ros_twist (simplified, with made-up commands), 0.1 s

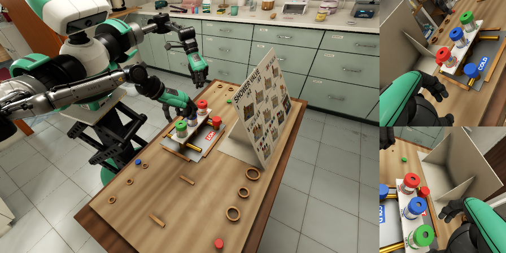R 506 -109 184, 0 1 -100, 84 54 0, 56, tips 15 11 124, 24 82 125, 7 83 126, -10 42 61, -22 40 55. L 468 182 142, 0 0 -100, -70 71 0, 29, tips 15 -25 124, 23 -69 125, 6 -69 125, -10 -40 65, -21 -39 59. Base. Camera 738 -545 604, -30 66 -69, 94 34 -8

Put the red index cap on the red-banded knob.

right_twist: {linear: {x: 0.143, y: -0.189, z: -0.002}, angular: {x: 0.00, y: -0.01, z: -0.33}}
right_gripper: {position: 0.052}
right_thumb: {thumb_x: -0.006, thumb_y: 0.011, thumb_z: 0.001}
right_index: {index_x: 0.000, index_y: 0.000, index_z: 0.000}
right_middle: {middle_x: 0.000, middle_y: 0.000, middle_z: 0.000}
right_ring: {ring_x: 0.000, ring_y: 0.000, ring_z: 0.000}
right_little: {little_x: 0.000, little_y: 0.000, little_z: 0.000}
left_twist: {linear: {x: 0.000, y: 0.000, z: 0.000}, angular: {x: 0.00, y: 0.00, z: 0.00}}
left_gripper: {position: 0.036}
left_thumb: {thumb_x: 0.000, thumb_y: 0.000, thumb_z: 0.000}
left_index: {index_x: 0.000, index_y: 0.000, index_z: 0.000}
left_middle: {middle_x: 0.000, middle_y: 0.000, middle_z: 0.000}
left_ring: {ring_x: 0.000, ring_y: 0.000, ring_z: 0.000}
left_little: {little_x: 0.000, little_y: 0.000, little_z: 0.000}
cmd_vel: {linear: {x: 0.000, y: 0.000}, angular: {z: 0.00}}
